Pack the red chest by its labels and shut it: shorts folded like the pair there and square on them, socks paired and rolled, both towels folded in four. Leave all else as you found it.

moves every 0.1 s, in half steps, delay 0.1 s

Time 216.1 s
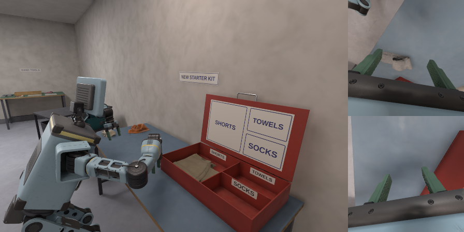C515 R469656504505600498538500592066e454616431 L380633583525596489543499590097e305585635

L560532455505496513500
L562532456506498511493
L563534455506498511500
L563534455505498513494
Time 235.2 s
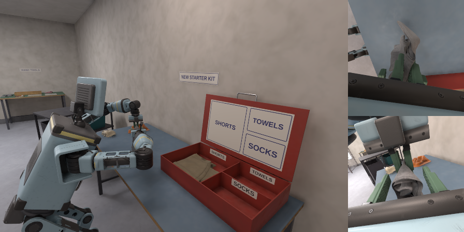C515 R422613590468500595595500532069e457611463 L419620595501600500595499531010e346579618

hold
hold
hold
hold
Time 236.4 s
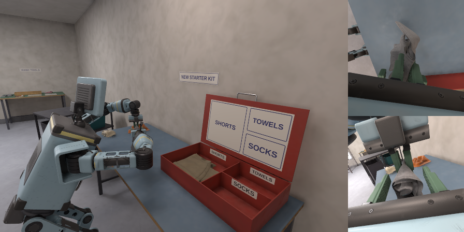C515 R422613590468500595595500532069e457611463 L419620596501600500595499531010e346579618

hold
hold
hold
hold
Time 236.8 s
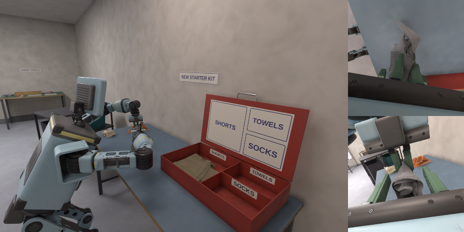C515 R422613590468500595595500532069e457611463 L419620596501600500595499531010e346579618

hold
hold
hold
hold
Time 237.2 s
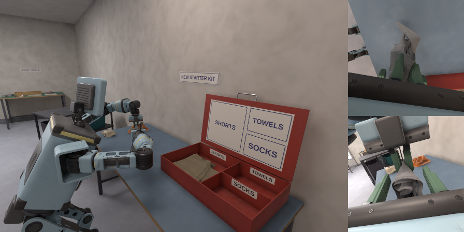C515 R422613590468500595595500532069e457611463 L419620596501600500595499531010e346579618

hold
hold
hold
hold
hold
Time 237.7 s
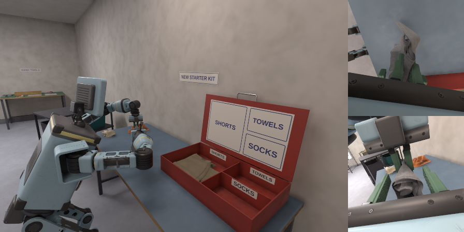C515 R422613590468500595595500532069e457611463 L419620595501600500595499531010e346579618

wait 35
R500500500500500500495
L501498496
R500500500500500500493 L504496493
L504494493
L504494493
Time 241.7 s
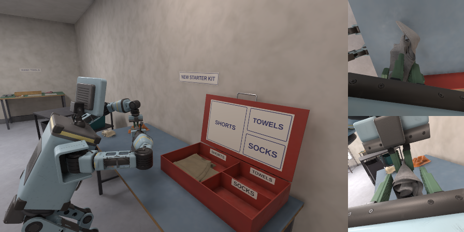C515 R422613590468500595595500532058e457611463 L420620595501600500595499531010e347579617

L503496497
hold
hold
R500500500500500500490
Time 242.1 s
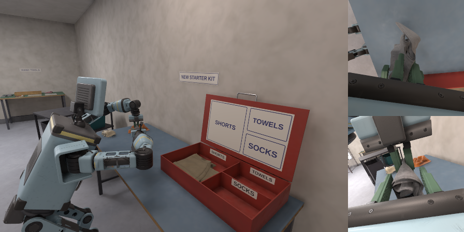C515 R422613590468500595595500532058e457611463 L420619594501600500595499531010e347579616

hold
hold
hold
R500500500500500500490
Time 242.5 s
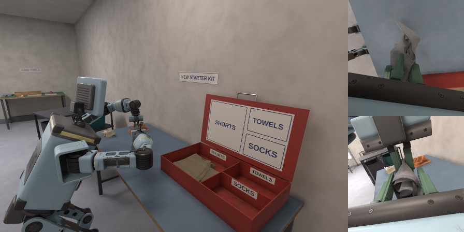C515 R422613590468500595595500532048e457611463 L420619594501600500595499531010e347579616

hold
hold
hold
R500500500500500500490
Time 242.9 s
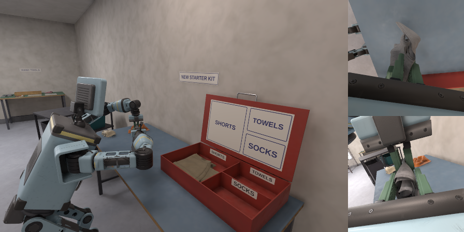C515 R422613590468500595595500532038e457611463 L420619594501600500595499531010e347579616

hold
hold
hold
R500500500500500500490
hold
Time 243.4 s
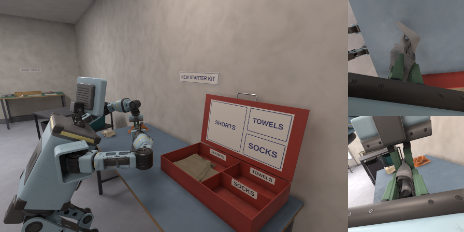C515 R422613590468500595595500532028e457611463 L420619594501600500595499531010e347579616

hold
hold
R500500500500500500491
R500500500500500500491
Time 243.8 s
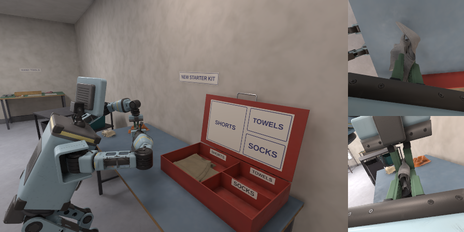C515 R422613590468500595595500532012e457611463 L420619594501600500595499531010e347579616

R500500500500500500494
R499500501500500500494
R499500501500500500494
hold
R499500499500500500495
R499500499500500500495
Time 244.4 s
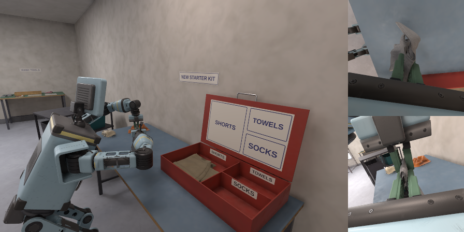C515 R422613590469500595595500531010e457611463 L420619594500600500595500531010e347579616

R500500500500500500495
hold
hold
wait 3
L500500500500500500512
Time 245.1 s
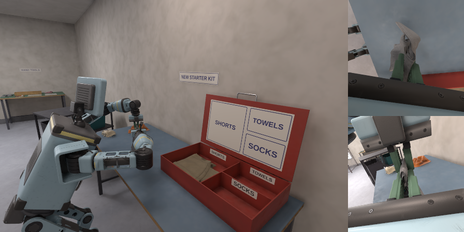C515 R422613590468500595595500532010e457611463 L420619594500600500595499531010e347579616

hold
R500500500
hold
R500500500 L499500501500500500523
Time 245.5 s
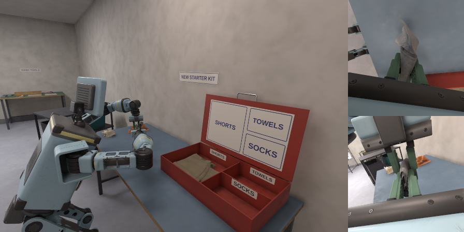C515 R422613590468500595595500532010e457611463 L420619594500600500595499531022e347579616

L500500503
L500500503
hold
L499488501500500500507
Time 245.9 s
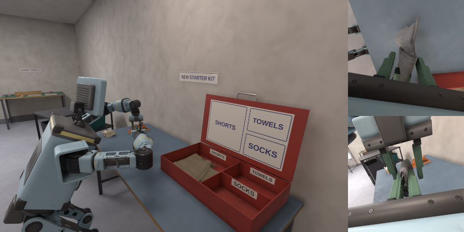C515 R422613590468500595595500532010e457611463 L420619594500600500595499531045e347579617

L497466506e497480492
L498452509500500500508e498474487
L498448511e499476486
L498448511500500500507
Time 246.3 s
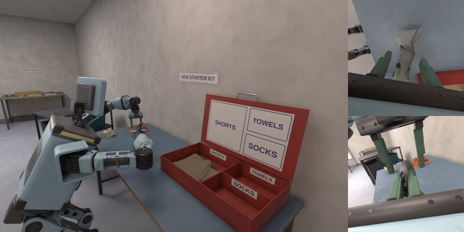C515 R422613590468500595595500532010e457611463 L420611596500600500595500531060e347576615

L498450511
L499450510500500500508
L499450510
L499460507
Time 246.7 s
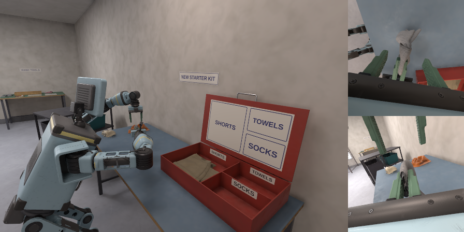C515 R422613590468500595595500532010e457611463 L419600598500600500595500531075e347571612

L499482504
hold
hold
hold
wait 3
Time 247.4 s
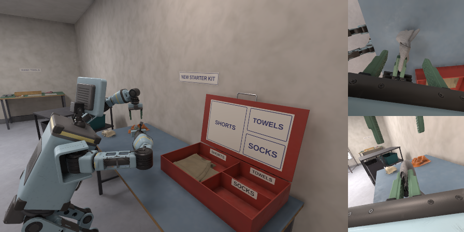C515 R422613590468500595595500532010e457611463 L419596599500600500595500531075e348569610

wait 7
R500500500501500499500
R500500500505500488500
R500500500510500471500
R499500499515500454500
R497500500519498438500
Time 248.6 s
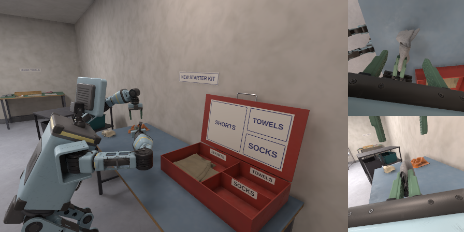C515 R422613590468500595594489532010e457612463 L419596599500600500595500531075e348570610

R499500501524498427500
R500500500528500417500
R500500500530500411500
R499498499530498408500
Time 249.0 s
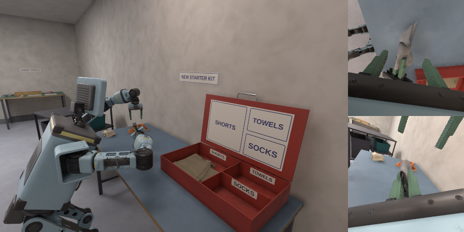C515 R422613590468500595573437525010e457611463 L419596599500600500595500531075e348570610

R500502500530498411500
R500500500528500417500e503512500
R500500500527500424500
R500500500526500431500
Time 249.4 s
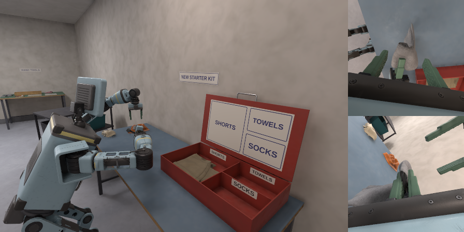C515 R422613590468501595517402506009e457612463 L419596599500600500595500531075e348569610

R501500501519500444500
R501500501513500460500
R500500500508500477500
hold
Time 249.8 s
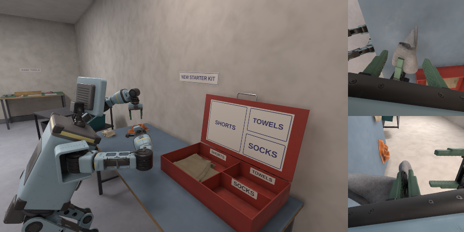C515 R422613590468500595474404491009e457612463 L419596599500600500595500531075e348569610

hold
hold
hold
hold
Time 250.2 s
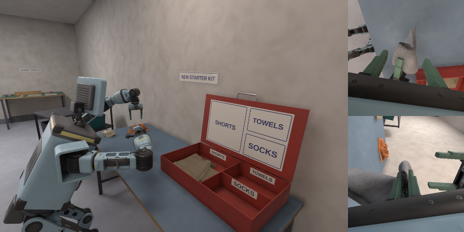C515 R422613590469500595471405490009e457613463 L419596599500600500595500531075e348569610

hold
hold
hold
hold
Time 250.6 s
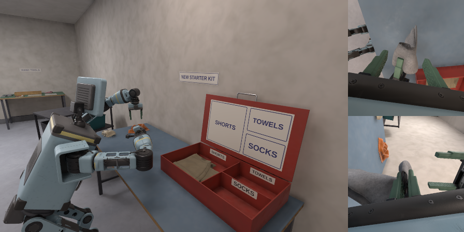C515 R422613590469500595471405490009e457613463 L419596599500600500595500531075e348569610

hold
hold
hold
hold
